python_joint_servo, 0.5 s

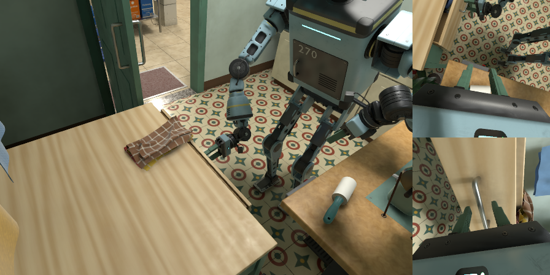R joints 69 8 -117 51 -32 -68 48, 591 -122 64, 97 -8 -21, 21 -2 98, 46. L joints 80 73 -51 115 106 -82 -49, 425 299 411, 2 -47 -88, -100 -3 -1, 37. Torso joints 439. Base. Camera 1168 518 974, -49 -55 -68, -77 63 4
right.servo_j([1.202, 0.136, -2.041, 0.892, -0.551, -1.189, 0.836])
right.gripper.move(0.046)
left.servo_j([1.403, 1.271, -0.891, 2.011, 1.845, -1.427, -0.856])
left.gripper.move(0.037)
torso.move(0.439)
base.move(0.000, 0.000, 0.000)

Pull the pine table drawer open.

right.servo_j([1.199, 0.110, -2.033, 0.816, -0.555, -1.136, 0.854])
